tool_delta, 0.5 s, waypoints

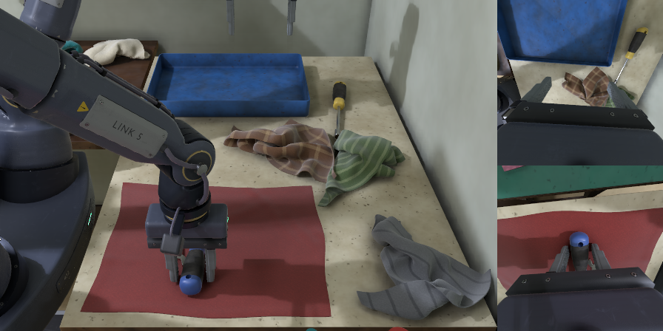R -86 593 537, 0 100 0, -100 0 0, 44. L 26 397 1032, 0 100 0, 100 0 -1, 110. Base. Camera 611, 0 59 81, 100 0 0

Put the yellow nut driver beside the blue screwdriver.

R500500492500500500500 L504509506499502502460
